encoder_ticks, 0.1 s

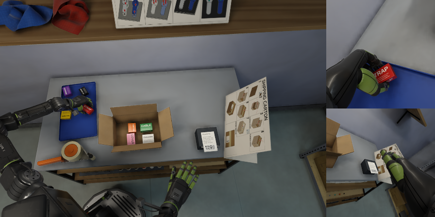R joints 77 70 -53 137 61 -77 53, 438 -220 298, 29 5 -95, 93 20 30, 30, tips 55 104 74, 27 144 97, 4 154 102, -18 145 97, -40 122 85. L joints 30 87 -52 96 75 -32 25, 449 491 42, 1 -10 -99, -99 -12 0, 34, tips 16 -20 124, 21 -69 125, 4 -69 125, -13 -69 122, -27 -66 109. Torso joints 458. Base. Camera 314 -238 1237, 34 28 -90, 66 -75 1
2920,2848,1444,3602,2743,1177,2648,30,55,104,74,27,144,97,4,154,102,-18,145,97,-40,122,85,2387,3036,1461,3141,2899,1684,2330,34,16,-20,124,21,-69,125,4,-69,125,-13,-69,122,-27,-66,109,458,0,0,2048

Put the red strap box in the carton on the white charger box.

2920,2848,1444,3602,2743,1177,2648,30,55,104,74,27,143,96,4,154,101,-17,145,98,-40,123,84,2428,3066,1504,3192,2942,1607,2313,20,16,-35,121,21,-60,123,4,-66,124,-13,-67,121,-27,-66,109,458,0,0,2048
